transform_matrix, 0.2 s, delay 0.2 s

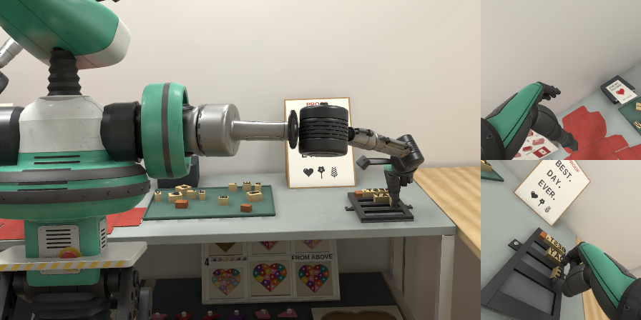R 383 -733 35, 27 -10 -96, 96 -1 27, 9, tips 15 29 124, 15 63 125, 6 44 64, -10 42 56, -22 42 51. L 587 50 401, 0 0 -100, -100 0 0, 96, tips 15 12 123, 21 -106 124, 4 -106 125, -13 -107 122, -28 -104 102. Base. Camera -1196 -366 551, 97 2 -25, 1 -100 -4
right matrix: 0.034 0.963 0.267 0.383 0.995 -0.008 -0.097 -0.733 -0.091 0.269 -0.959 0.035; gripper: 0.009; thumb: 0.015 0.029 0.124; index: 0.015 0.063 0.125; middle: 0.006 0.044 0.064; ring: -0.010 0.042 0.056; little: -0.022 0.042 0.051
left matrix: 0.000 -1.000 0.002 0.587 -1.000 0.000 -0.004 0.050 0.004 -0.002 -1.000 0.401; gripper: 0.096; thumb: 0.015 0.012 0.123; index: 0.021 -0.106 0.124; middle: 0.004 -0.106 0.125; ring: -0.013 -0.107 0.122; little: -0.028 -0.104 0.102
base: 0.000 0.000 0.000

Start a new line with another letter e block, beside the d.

right matrix: 0.016 0.995 0.095 0.382 0.995 -0.007 -0.101 -0.733 -0.100 0.096 -0.990 0.034; gripper: 0.000; thumb: 0.016 0.039 0.122; index: 0.017 0.053 0.122; middle: 0.006 0.045 0.063; little: -0.021 0.041 0.052
left matrix: 0.000 -1.000 0.002 0.587 -1.000 0.000 -0.004 0.051 0.004 -0.002 -1.000 0.401
